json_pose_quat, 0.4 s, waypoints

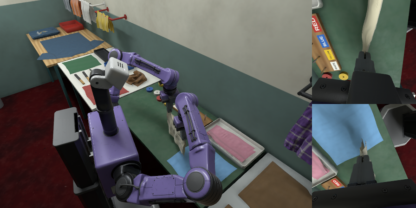R 368 -86 175, 0 0 -100, -100 8 0, 2. L 383 122 174, 0 0 -100, -100 8 0, 2. Base. Camera 47 -633 887, 25 73 -63, 94 -35 -3
{"right": {"position": [0.368, -0.086, 0.175], "rotation": [0.000, -0.680, 0.733, 0.001], "gripper": 0.002}, "left": {"position": [0.383, 0.122, 0.174], "rotation": [0.001, -0.680, 0.734, 0.000], "gripper": 0.002}, "base": [0.000, 0.000, 0.000]}

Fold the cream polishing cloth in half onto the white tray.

{"right": {"position": [0.412, -0.114, 0.180], "rotation": [0.009, -0.703, 0.711, -0.009]}, "left": {"position": [0.415, 0.093, 0.180], "rotation": [0.008, -0.702, 0.712, -0.006], "gripper": 0.001}}
